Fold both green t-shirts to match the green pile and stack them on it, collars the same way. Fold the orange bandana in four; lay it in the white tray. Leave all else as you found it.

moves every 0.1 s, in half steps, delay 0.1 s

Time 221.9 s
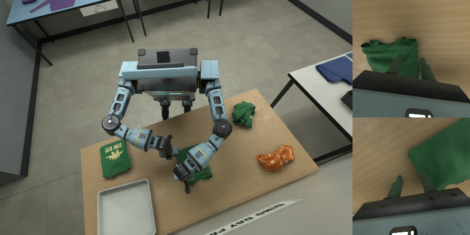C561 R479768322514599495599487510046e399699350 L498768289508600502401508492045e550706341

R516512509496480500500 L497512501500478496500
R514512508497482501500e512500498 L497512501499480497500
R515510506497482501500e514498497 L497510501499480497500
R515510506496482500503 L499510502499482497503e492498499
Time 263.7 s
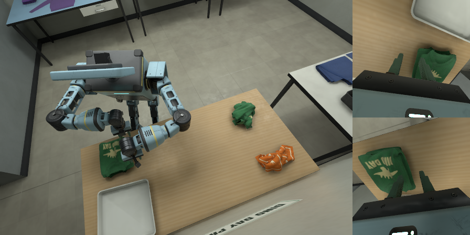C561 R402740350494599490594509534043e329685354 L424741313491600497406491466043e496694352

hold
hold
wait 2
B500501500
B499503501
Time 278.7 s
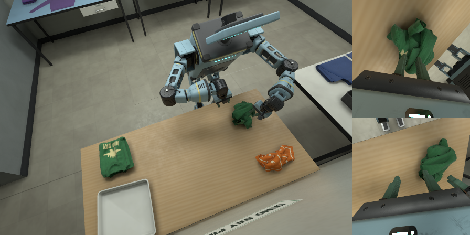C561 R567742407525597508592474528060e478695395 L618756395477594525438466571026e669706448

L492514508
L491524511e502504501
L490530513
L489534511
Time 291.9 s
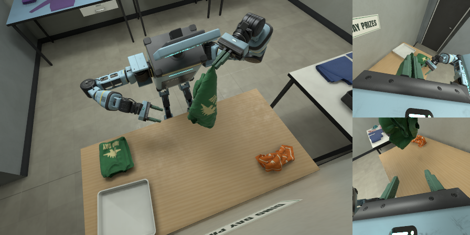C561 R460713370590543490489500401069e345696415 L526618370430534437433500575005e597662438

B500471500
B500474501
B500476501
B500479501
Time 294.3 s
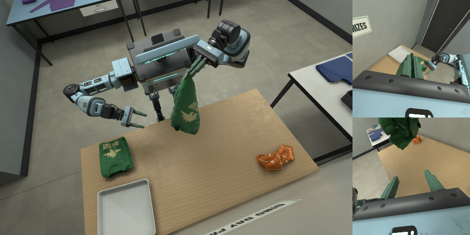C561 R441713363590543490489500401069e326696408 L506618363430534437433500574005e577662431

hold
hold
hold
hold
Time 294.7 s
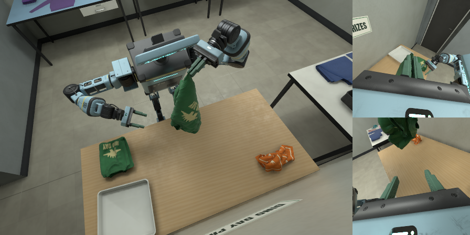C561 R441713363590543490489500401069e326696408 L506618363430534437433500574005e577662431

hold
hold
hold
hold
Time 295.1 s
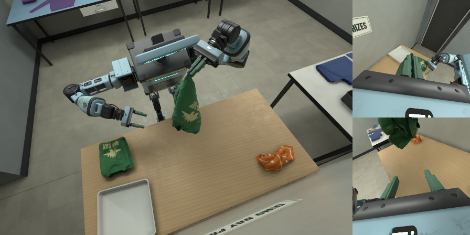C561 R441713363590543490489500401069e326696408 L506618363430534437433500574005e577662431

hold
hold
hold
hold
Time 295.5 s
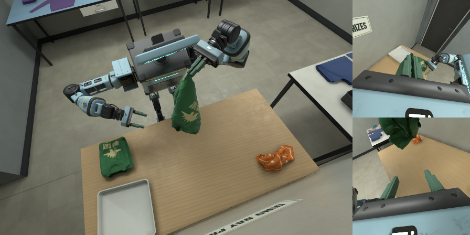C561 R441713363590543490489500401069e326696408 L506618363430534437433500574005e577662431

hold
hold
hold
hold
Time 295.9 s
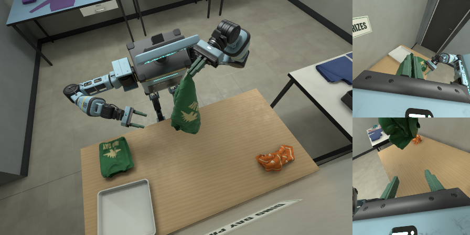C561 R441713363590543490489500401069e326696408 L506618363430534437433500574005e577662431

hold
hold
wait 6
L500502500
R504496500500500496500 L502508496
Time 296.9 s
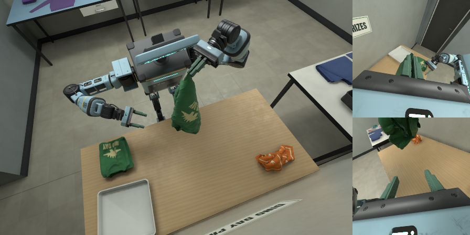C561 R441713363590543490489500401069e326696408 L506618363430534437433500574005e577662431

R507494499499500491500 L504516491
R512492498499500487500 L504526486
R516488498499500482500 L504532484
R520482498497500477500 L507542479
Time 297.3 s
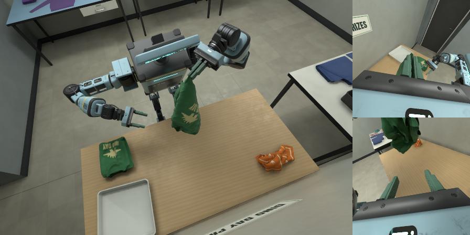C561 R443711362593535490489500401069e326696408 L507622361430534437433500574005e579665430

R522480498495502474500 L506548474
R523480497496502472500 L507552473
R523478497497502471500 L509554473
R523480497496500472500 L508552475
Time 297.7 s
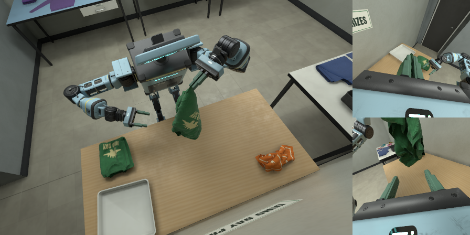C561 R448706362598513489488500401069e327697405 L509634354430534437433500574005e582673429

R520484498497500477500 L507546479
R516484498498502480500 L507538479
R516484498498502480500 L506538481
R518484499497500477500 L507542479
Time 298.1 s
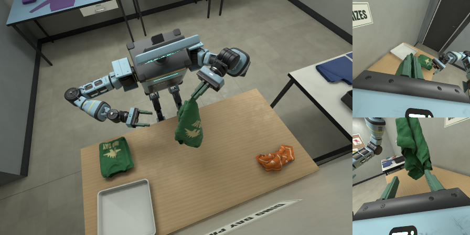C561 R452703362599498488488500401069e329698401 L510643350430534437433500574005e583679429

R519482497497500477500 L507544477
R517484496496500479500 L507540479
R514484497498502480500 L505534483
R509488499498502484500 L504528486
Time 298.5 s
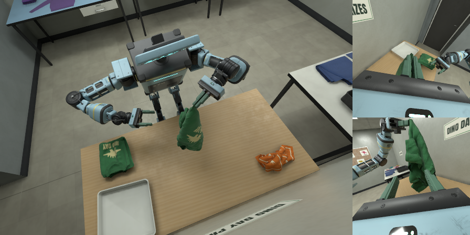C561 R456700361598481488488500401069e332701396 L512652346430534437433500574005e584685428

R506490500498500488500 L502522490
R503494499499500493500 L500512494
L501504498
R500500500
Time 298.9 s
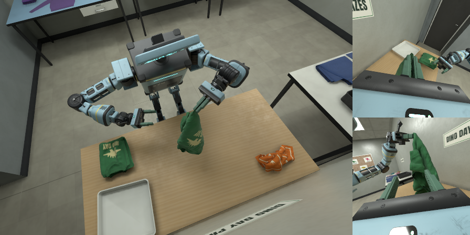C561 R457698361596474488487500401069e333703394 L512656343430534437433500574005e584687428

hold
hold
hold
hold
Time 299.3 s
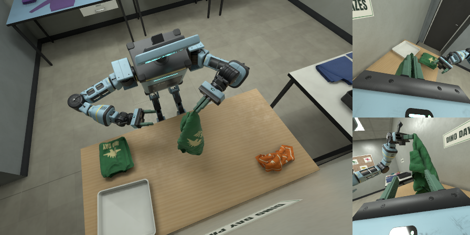C561 R457698361596474488487500401069e333703394 L512656344430534437433500574005e584687428

hold
hold
hold
hold
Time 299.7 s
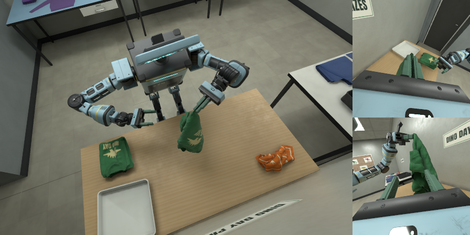C561 R457698361596474488487500401069e333703394 L512656344430534437433500574005e584687428

hold
hold
hold
hold
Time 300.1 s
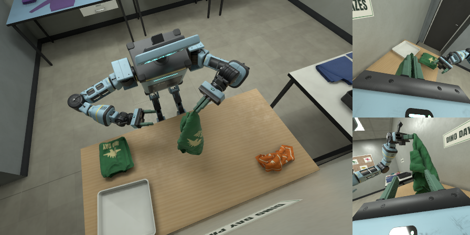C561 R457698361596474488487500401069e333703394 L512656344430534437433500574005e584687428

hold
hold
hold
hold
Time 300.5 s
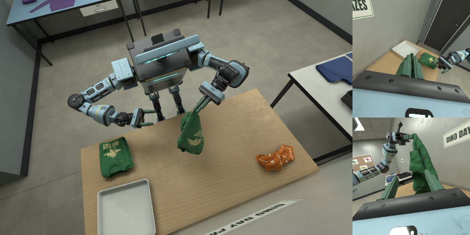C561 R457698361596474488487500401069e333703394 L512656344430534437433500574005e584687428

hold
hold
hold
hold
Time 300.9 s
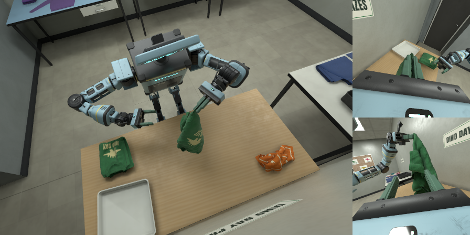C561 R457698361596474488487500401069e333703394 L512656344430534437433500574005e584687428

hold
hold
hold
hold
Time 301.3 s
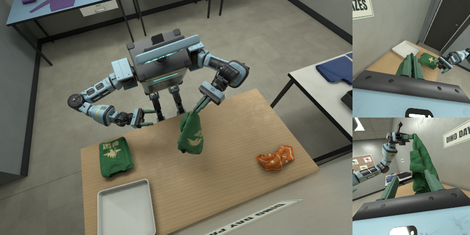C561 R457698361596474488487500401069e333703394 L512656344430534437433500574005e584687428

hold
hold
hold
hold
hold
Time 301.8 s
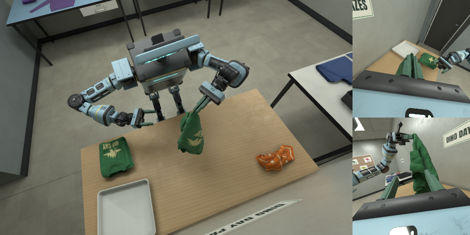C561 R457698361596474488487500401069e333703394 L512656344430534437433500574005e584687428

hold
hold
hold
hold
R500496500 L500498500501496498500
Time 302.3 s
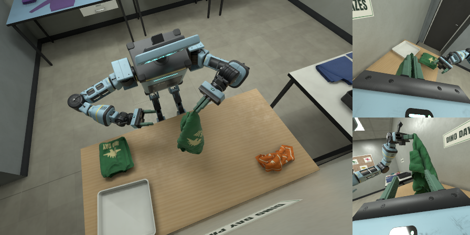C561 R457698361596474488487500401069e333703394 L512656344430534437433500574005e584687428

R500494500501502503500 L501498498503490499500
R500492500501504503500 L501496498503486499500
R503490499501504503500 L501496498503486499500
R503490499 L503496499501486498500
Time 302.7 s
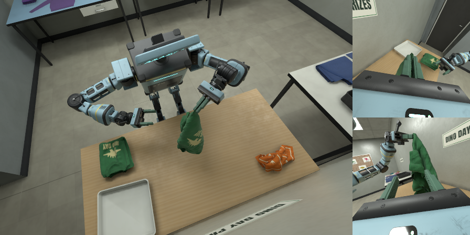C561 R457697361596475486486500401069e333702395 L512655343435536433428499569005e584684429

R501490498499502502497 L503498499503486499500
R502488496500504504497 L503498499503484497500
R503486497500504504500 L501498498503482497500
R503486497500504504500 L502498496503482497500
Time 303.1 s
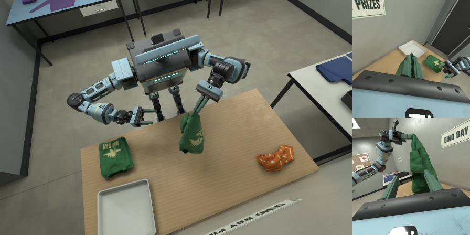C561 R458694360596478483483500401066e333701395 L513655343445538426419499559005e585680430

R503488497501504503500 L503496497503482497500
R507490499501504503500e503508497 L503496499503484499500e497476507
R507492499e504520495 L501498498503486499500
R503492497501502503500 L503498499503488499500
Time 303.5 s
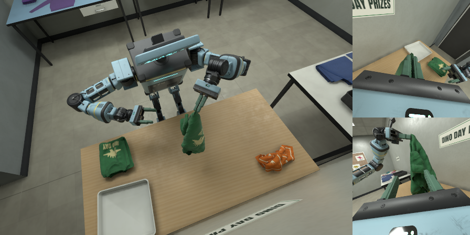C561 R459691360596480481480500402066e333703394 L513654342455541421413499549005e584676431

R500490496501502503497 L501498498503488499500
R506488500498502504500 L501496498501486498500
R507488499499504502500e524604495 L501498498503484497500e492480499
R501488492501508503500e532640496 L503496499503482497500
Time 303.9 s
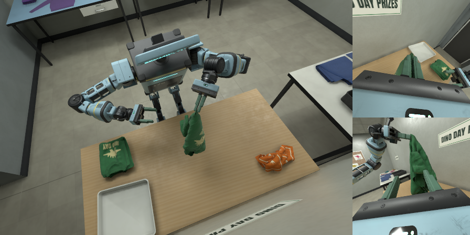C561 R460689360597483481480499402063e335706393 L513653342463542417409499541005e582671431

R492476482503512503500e536640497 L504506495505478498500
R487456475501516503500e538606496 L500486500503476497500
R490466476503516503500e537572489 L502496501505474498500
R504476484502510505496 L503496499504474500500
